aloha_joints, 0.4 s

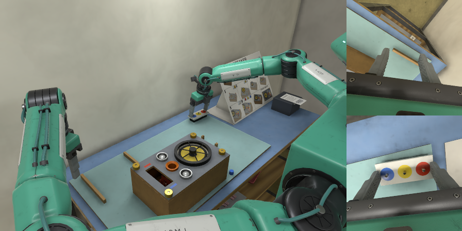R joints 99 34 -114 72 -83 67 40, 755 -274 53, 17 -1 -99, -7 -100 0, 95. L joints 110 63 -100 88 99 -99 -42, 603 463 222, 0 -1 -100, 92 40 0, 56. Torso joints 546. Base. Camera 15 618 716, 62 -59 -51, -69 -72 0
[1.926, 1.102, -1.737, 1.532, 1.729, -1.722, -0.732, 0.51, 1.730, 0.599, -1.983, 1.259, -1.456, 1.171, 0.706, 0.87, 0.546, 0.000, 0.000, 0.000]

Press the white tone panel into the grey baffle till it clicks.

[1.927, 1.102, -1.737, 1.532, 1.729, -1.722, -0.732, 0.51, 1.729, 0.597, -1.983, 1.257, -1.456, 1.171, 0.707, 0.50, 0.546, 0.000, 0.000, 0.000]
